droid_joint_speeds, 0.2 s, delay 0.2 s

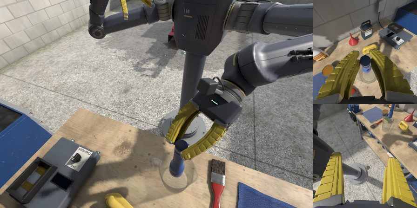R joints 70 47 -3 141 -98 118 -2, 322 -198 431, 22 74 -63, 89 -42 -18, 110. L joints 113 49 -113 101 -131 43 43, 775 255 322, 80 -27 -53, -32 -95 0, 26. Camera 907 301 636, -52 -40 -75, -56 83 -5

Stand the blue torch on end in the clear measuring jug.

[0.00, 0.00, 0.00, 0.00, 0.00, 0.00, 0.00, 0.00, -0.20, -0.02, -0.10, 0.04, -0.30, -0.08, 0.28, 1.00]
